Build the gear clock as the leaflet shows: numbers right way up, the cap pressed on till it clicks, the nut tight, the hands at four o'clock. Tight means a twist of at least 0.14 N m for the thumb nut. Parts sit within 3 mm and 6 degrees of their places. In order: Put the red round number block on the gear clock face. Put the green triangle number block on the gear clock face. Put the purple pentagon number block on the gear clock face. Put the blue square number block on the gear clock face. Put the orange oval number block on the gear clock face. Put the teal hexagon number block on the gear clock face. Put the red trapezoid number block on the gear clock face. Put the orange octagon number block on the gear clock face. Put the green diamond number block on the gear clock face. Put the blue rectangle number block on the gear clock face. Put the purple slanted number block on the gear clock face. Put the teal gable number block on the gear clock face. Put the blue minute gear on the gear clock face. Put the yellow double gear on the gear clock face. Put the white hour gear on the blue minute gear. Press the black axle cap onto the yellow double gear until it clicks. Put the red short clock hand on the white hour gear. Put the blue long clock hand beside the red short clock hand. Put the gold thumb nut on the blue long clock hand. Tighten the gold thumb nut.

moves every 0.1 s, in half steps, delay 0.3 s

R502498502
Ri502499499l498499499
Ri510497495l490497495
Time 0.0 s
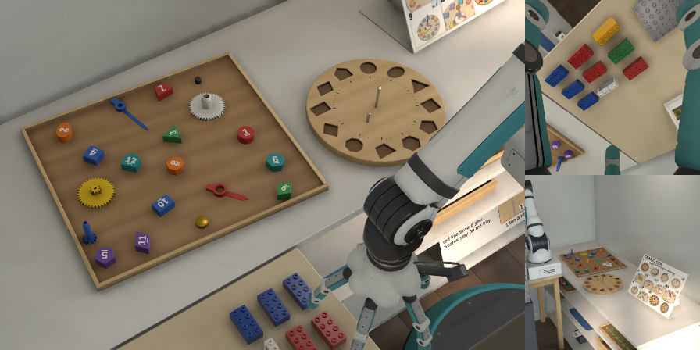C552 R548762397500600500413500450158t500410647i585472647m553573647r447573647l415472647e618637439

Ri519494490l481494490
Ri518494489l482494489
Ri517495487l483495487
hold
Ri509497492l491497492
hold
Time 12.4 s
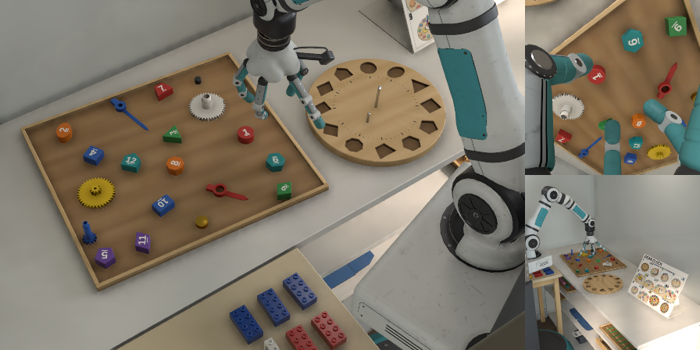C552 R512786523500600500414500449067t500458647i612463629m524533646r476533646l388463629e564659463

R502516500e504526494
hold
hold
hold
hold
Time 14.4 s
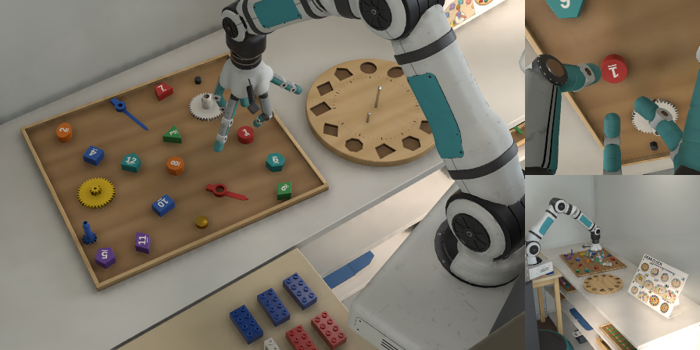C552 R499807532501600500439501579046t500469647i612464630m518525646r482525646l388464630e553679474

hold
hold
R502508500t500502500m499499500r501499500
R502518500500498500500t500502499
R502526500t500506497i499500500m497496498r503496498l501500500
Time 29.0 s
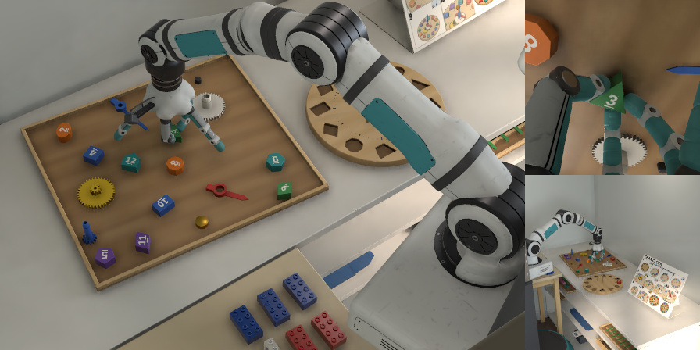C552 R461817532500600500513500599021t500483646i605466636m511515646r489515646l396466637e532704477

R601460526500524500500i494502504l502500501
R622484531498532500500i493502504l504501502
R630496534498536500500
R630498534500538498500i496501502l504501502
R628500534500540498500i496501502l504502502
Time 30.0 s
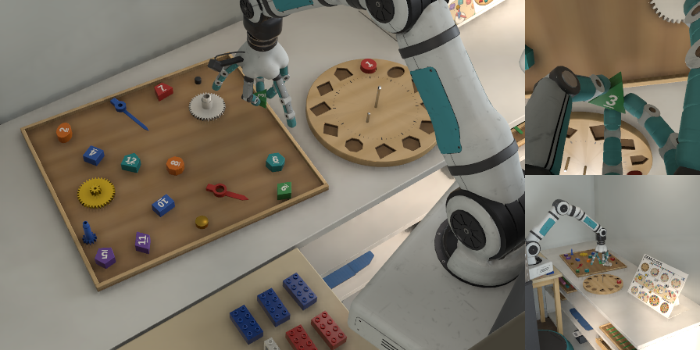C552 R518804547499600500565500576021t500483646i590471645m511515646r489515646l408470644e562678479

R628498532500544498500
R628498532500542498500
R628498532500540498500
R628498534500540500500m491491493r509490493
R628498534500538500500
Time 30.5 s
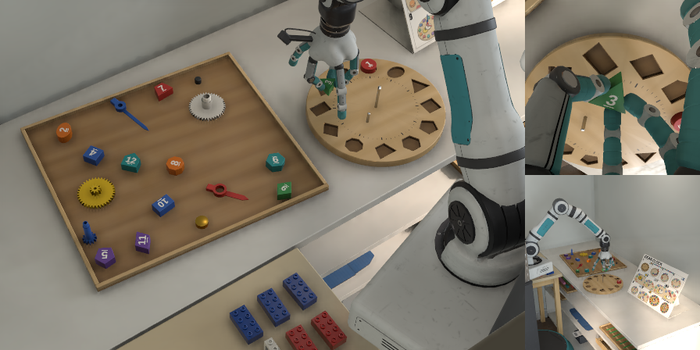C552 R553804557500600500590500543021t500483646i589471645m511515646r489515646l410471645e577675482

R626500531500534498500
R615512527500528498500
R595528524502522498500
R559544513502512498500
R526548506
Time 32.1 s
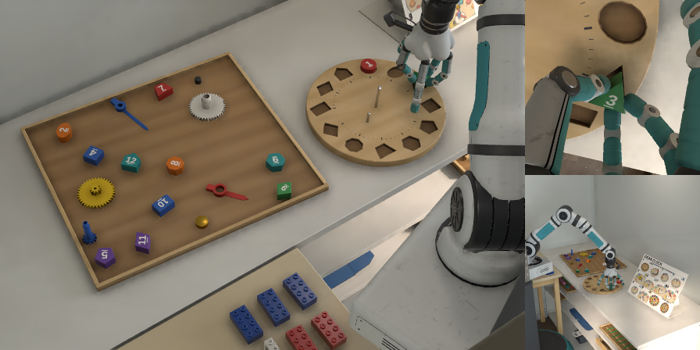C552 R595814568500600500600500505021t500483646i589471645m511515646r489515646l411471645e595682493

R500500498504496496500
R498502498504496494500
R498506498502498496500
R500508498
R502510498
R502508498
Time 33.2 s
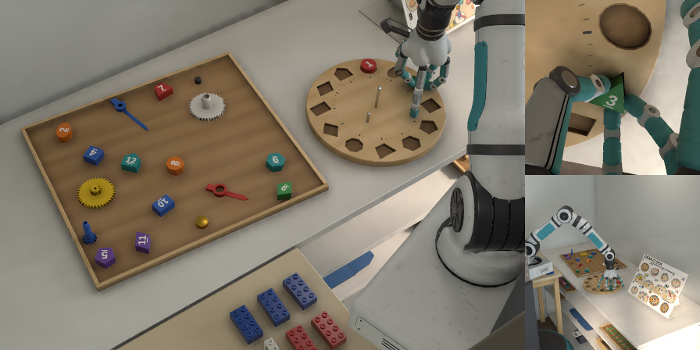C552 R595818568503600502600497507021t500483646i589471645m510515646r489515646l411471645e594683494

Rt500506497m495495497r506495496
Rt500501500m500499500r501499500
Rt500499500m501500500r500501500
Rm500500499
Rt500499499m500501499r500501499
Rt500499500r500501500
Rt500495500m502503500r498503500
Rt500495500m502503500r498504500
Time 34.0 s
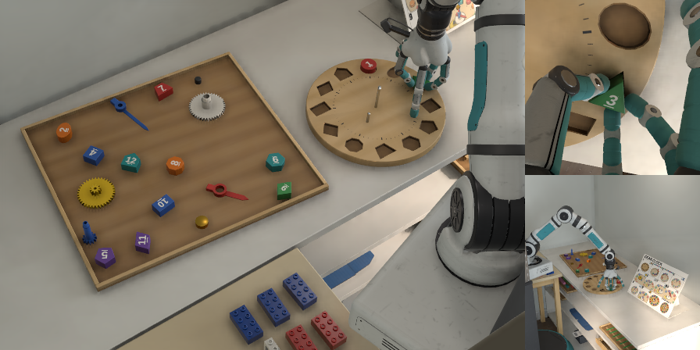C552 R595817568503600502600497507024t500481646i589471645m512516646r488517647l411471645e594683494

Rt500495500r497504500
Rr499501500
R500484498
R498456498t500496501i519494488l483495490
R489430489500496500500t500502500i522493486m499498499r502498499l478493486
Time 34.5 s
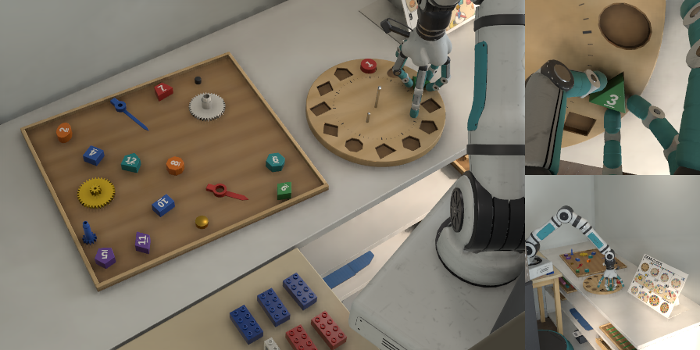C552 R595818568503600502600497507033t500476645i589471645m514519646r485520646l411471645e594684494

R469416476500486500500t500499501i520494486m501500500r500500501l481494486
R442426459500472500500t500501500m500499500r501499500
R415456439498460500500t500500501m501501501r499501501l496499496
R398480428498450500500r500501500l496499496
R392490426498442500500
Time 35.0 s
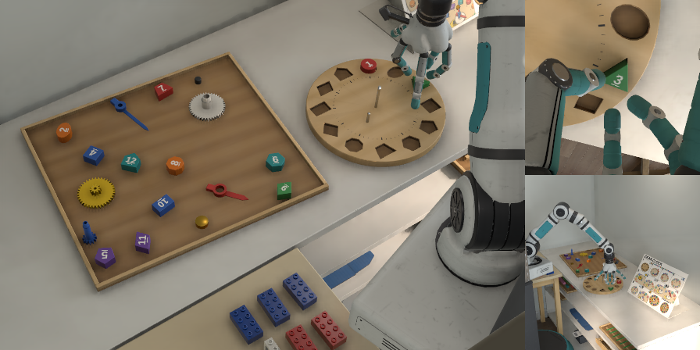C552 R588801563502600503598497518033t500475646i611464630m514519646r486519647l390465632e591673483

R392492424496438500500l498499498
R392492424496434500500l498499498
R392492426498432500500
R394494426498430500500l496499496
R394494424496426500500
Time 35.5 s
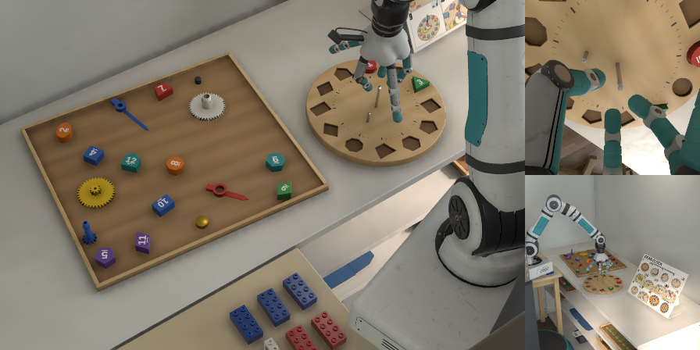C552 R559797543502600502574497567033t500475647i613464629m515520647r486520647l390465632e581666470

R392492426496424500500
R392492426496424502500l498499497
R392494426496422502500
R392494426498422502500l498499498
R392492426498422502500l498499498
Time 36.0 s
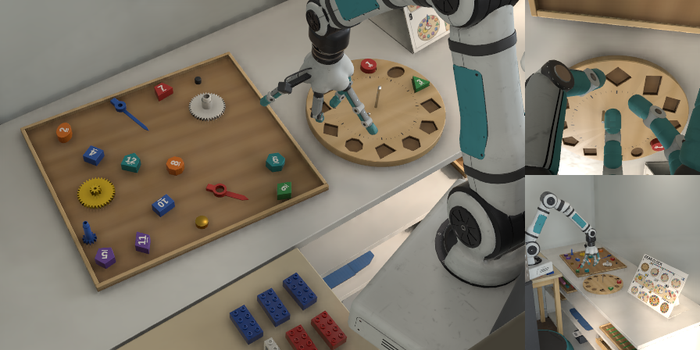C552 R532796524503600502520497598033t500475647i613464629m515520647r486520647l390465632e571664460

R394492426496420500500
R392494426496420500500l496499496
R392494426498422502500
R394492426498426502500
R394492426496426502500l498499498
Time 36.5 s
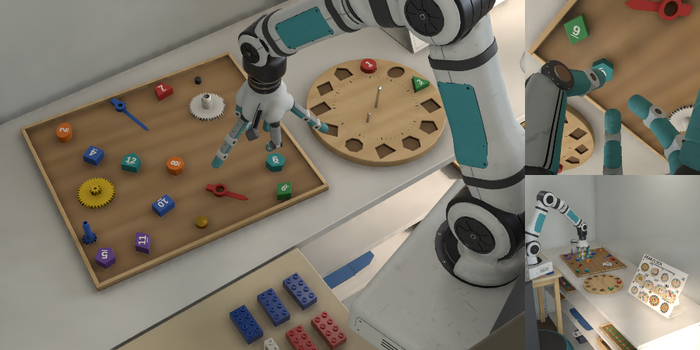C552 R503794504502600502447500585033t500475647i613464629m515520647r486520647l391465633e560665454

R392494428496428502500
R392492428498432502500
R394492426498434502500l496499496
R396492426498436502500
R396492428500440502500
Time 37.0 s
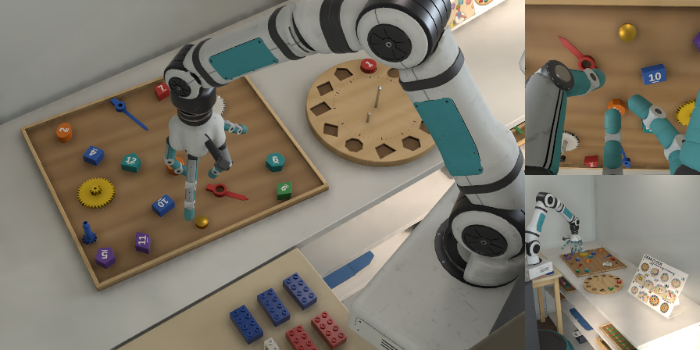C552 R472793483501600501405501530033t500475647i613464629m515520647r486520647l391465633e546671448

R398494430500446502500
R406498434498452502500
R425510446498464502500
R454528465500480502500
R477532485500492502500
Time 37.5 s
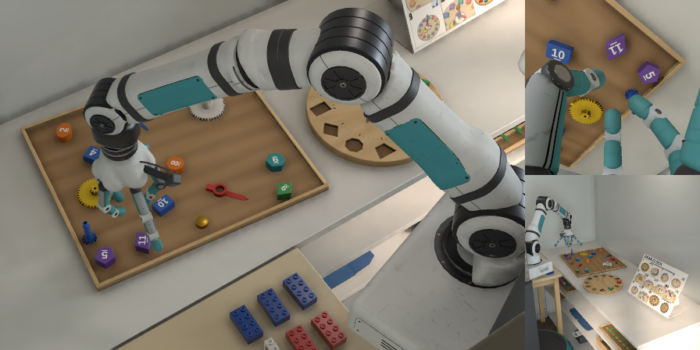C552 R443791462501600501404501473033t500475647i613464629m515520647r486520647l391465633e530684442

R494516496
hold
R504496500
hold
hold
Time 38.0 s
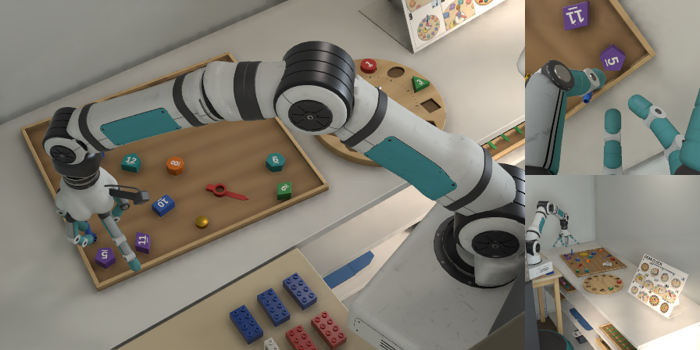C552 R433797456501600500408501460033t500475647i613464629m515520647r486520647l391465633e524690440

hold
R504498502
hold
R504496502
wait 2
R504522500t500499500m500501500r499500500
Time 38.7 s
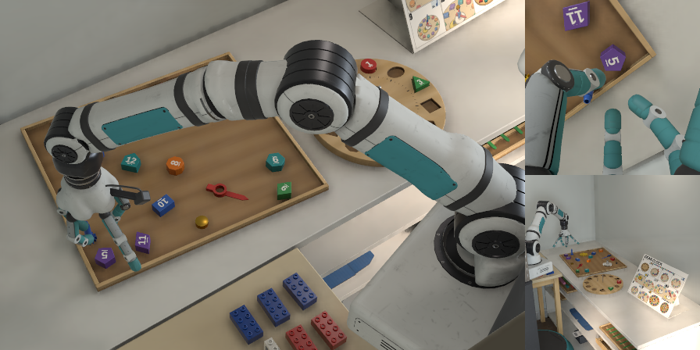C552 R434797456500600500408500460033t500475647i613464629m515520647r486520647l391465633e524690440

R504546498t500498500m501502500r499501500
R502558498
R502560498r499501500
R502556500
R502548500
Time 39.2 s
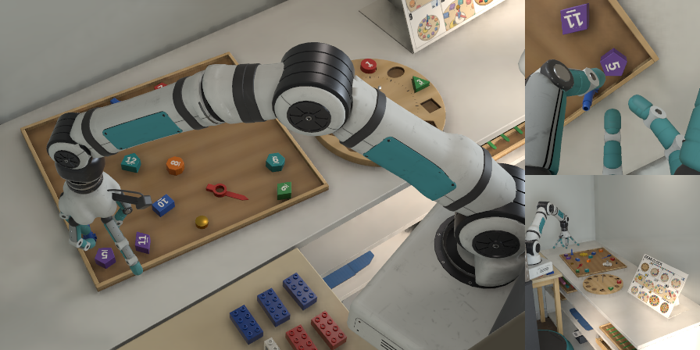C552 R434805456501600500408501460036t500474647i613464629m515521647r485521647l391465633e522693440

R502540500
R504532500
R504516500
hold
R502498500
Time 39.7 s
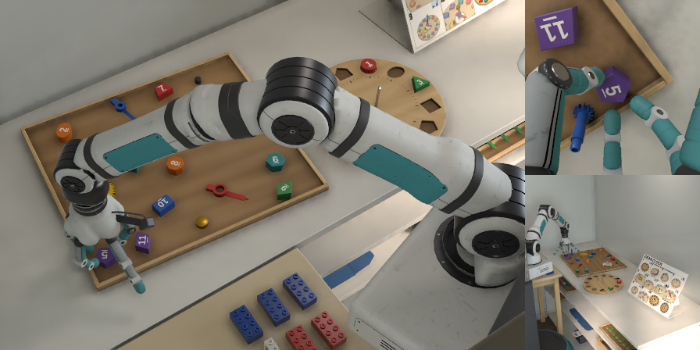C552 R434818456500600500408500460037t500474647i613464629m516521647r484521647l391465633e518700441

hold
Rt500503500m499499500r501498500
Rt500506500m497496500r503496500
Rr503496500
Rt500506500m497496500r503496500
Rt500504498m498498498r502498498
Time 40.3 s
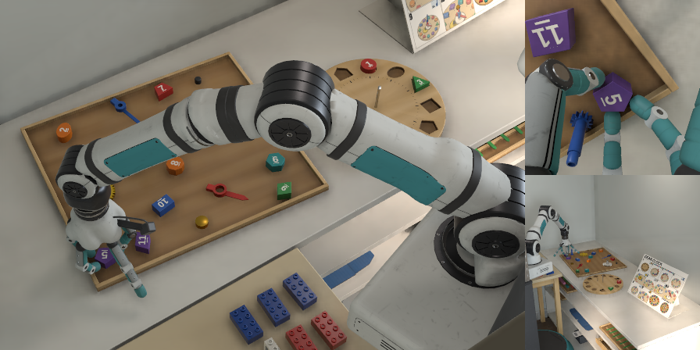C552 R434819456500600500408500460033t500476647i613464629m515520647r485520647l391465633e518700441

Rt500509495i496501503m496494496r505494496l498499498
Rt500513492i494502505m493490494r507490494l502500501
Rt500514492i494502505m492489494r508489494l505501504
R504492500i494502505l505502504
R508468502i494502505l503501503
R516444507i494502504l502501501
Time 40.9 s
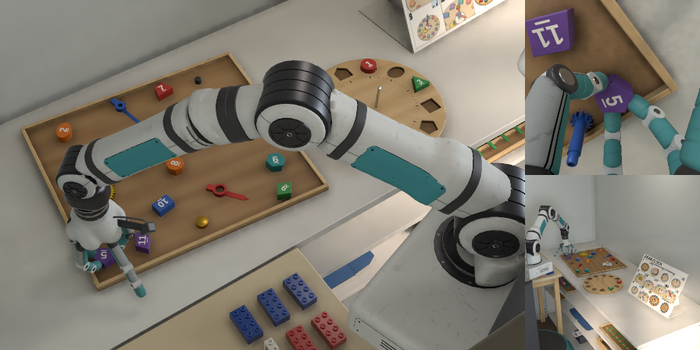C552 R434819456500600500408500460028t500480646i608465633m513519646r487518647l394465635e518700441

R545440521500512500500i494502504
R576454536500526500500i494502504l503501502
R599472550500538500500i493502504l505502503
R611490555500544500500i493502504l505502503
R617498557500548500500i493502504
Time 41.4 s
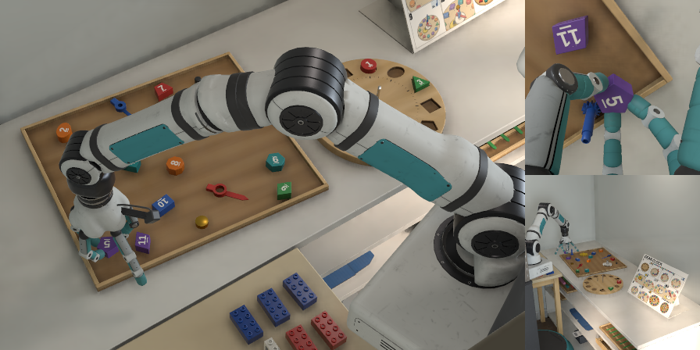C552 R443808460500600500405500469028t500480646i599468640m513519646r487518647l400468640e526688442

R617498557500550498500i495502503l504501502
R617498557500554498500
R617498557500556500500
R617498557500558500500i499500500l503501501
R617498557500560498500
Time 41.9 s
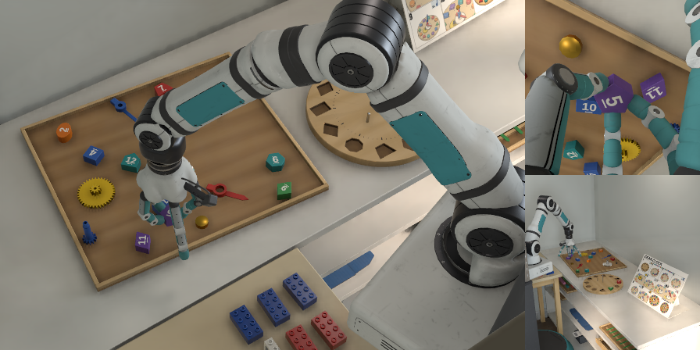C552 R474807476500600500401500516028t500480646i590471645m513519646r487518647l407470644e543674449

R617498557500562498500
R617498557500562498500
R617498557500564498500
R615498557500564498500
R617498557502562498500
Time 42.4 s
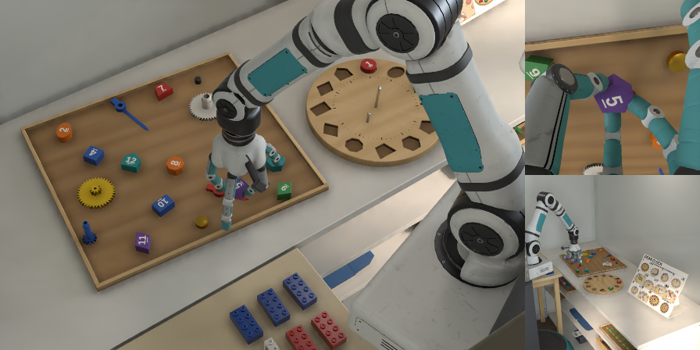C552 R503807490499600500422500563028t500480646i589471645m513519646r487518647l410471645e559666454

R617498559502562498500
R617498559500562500500
R615498559500562500500
R617498557502560498500
R617498557502558498500
